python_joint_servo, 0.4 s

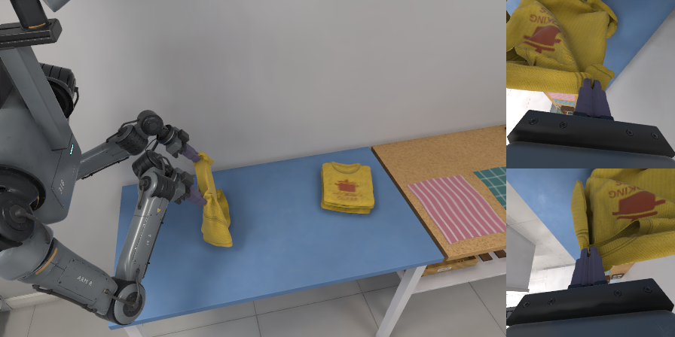R joints 19 5 -56 116 -41 -107 95, 381 56 1067, 58 0 -82, 0 100 0, 3. L joints -23 0 -3 142 26 -84 -24, 381 266 1066, 57 0 -82, 0 100 0, 4. Torso joints 574. Base. Camera 427 -716 1895, 12 72 -68, 98 -19 -4
right.servo_j([0.326, 0.083, -0.985, 2.030, -0.709, -1.873, 1.661])
right.gripper.move(0.003)
left.servo_j([-0.400, 0.002, -0.057, 2.481, 0.453, -1.458, -0.418])
left.gripper.move(0.004)
torso.move(0.574)
base.move(0.000, 0.000, 0.000)

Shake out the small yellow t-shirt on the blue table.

right.servo_j([0.321, 0.070, -0.971, 2.038, -0.704, -1.896, 1.640])
right.gripper.move(0.000)
left.servo_j([-0.391, 0.051, -0.071, 2.489, 0.452, -1.478, -0.367])
left.gripper.move(0.001)
torso.move(0.548)
